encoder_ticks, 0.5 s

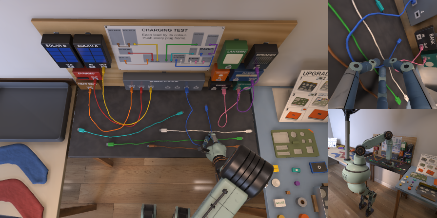R joints 34 50 124 -47 -58 64, 465 -178 785, 79 15 -59, 45 -80 40, 10, tips 0 -14 146, 10 6 146, -11 6 146. Torso joints 263. Base. Camera 178 31 1877, 35 2 -94, 9 -100 1
2439,2617,3460,1516,1385,2773,10,0,-14,146,10,6,146,-11,6,146,263,0,0,2048

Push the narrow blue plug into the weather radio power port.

2439,2611,3463,1514,1388,2775,25,0,-21,146,17,10,146,-18,10,146,263,0,0,2048
